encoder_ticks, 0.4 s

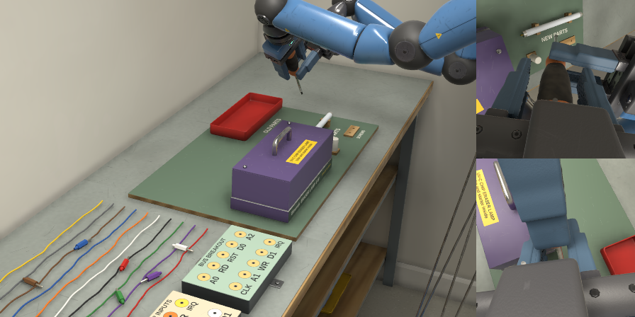R joints 31 -3 121 44 -92 -70, 490 -277 248, 62 44 -65, 70 -68 20, 26. L joints -36 46 55 39 -96 -6, 501 -259 270, -32 -55 -77, -63 -48 60, 55. Torso joints 819. Base. Camera 788 1435 873, -9 -89 -45, -100 8 2
2396,2011,3423,2551,1006,1255,26,1643,2572,2677,2495,961,1975,55,819,0,0,2048

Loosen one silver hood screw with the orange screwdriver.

2396,2011,3424,2551,1005,1255,0,1643,2571,2678,2495,960,1975,5,819,0,0,2048
